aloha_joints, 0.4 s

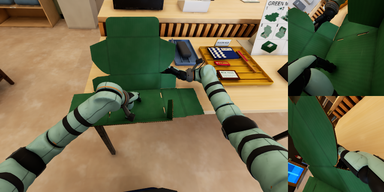R joints 53 29 -3 47 136 -97 50, 618 -171 850, -38 92 5, 85 37 -38, 0, tips 54 80 67, 19 67 88, 4 71 93. L joints 53 21 -41 106 59 -98 56, 499 -21 794, 0 -2 -100, -79 61 -1, 81, tips 13 11 103, 18 -88 105, 3 -89 105. Torso joints 168. Base. Head -8 39. Camera 190 -10 1275, 60 -11 -79, -14 -99 3
[0.917, 0.361, -0.716, 1.850, 1.028, -1.711, 0.985, 1.00, 0.013, 0.011, 0.103, 0.018, -0.088, 0.105, 0.003, -0.089, 0.105, 0.929, 0.513, -0.045, 0.822, 2.380, -1.691, 0.874, 0.00, 0.054, 0.080, 0.067, 0.019, 0.067, 0.088, 0.004, 0.071, 0.093, 0.168, 0.000, 0.000, 0.000, -0.140, 0.689]

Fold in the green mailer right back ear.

[0.927, 0.354, -0.721, 1.811, 1.057, -1.714, 0.971, 1.00, 0.013, 0.011, 0.104, 0.018, -0.089, 0.105, 0.006, -0.095, 0.106, 1.064, 0.626, -0.068, 0.530, 2.371, -1.817, 0.855, 0.00, 0.054, 0.080, 0.067, 0.019, 0.067, 0.088, 0.004, 0.070, 0.093, 0.167, 0.000, 0.000, 0.000, -0.138, 0.688]
